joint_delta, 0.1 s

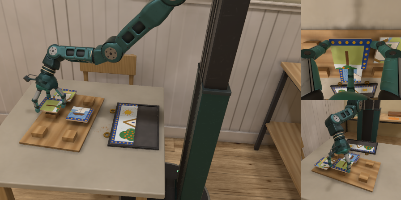R joints 7 34 51 38 -69 107, 592 -3 831, 0 0 -100, -55 -83 0, 109, tips 0 -65 153, 54 31 153, -52 30 153. Torso joints 750. Base. Camera 112 1017 1599, 2 -83 -56, -100 -7 7

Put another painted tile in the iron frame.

R500501498500500500485t500512501i484489500m513493500 T526 B500500500
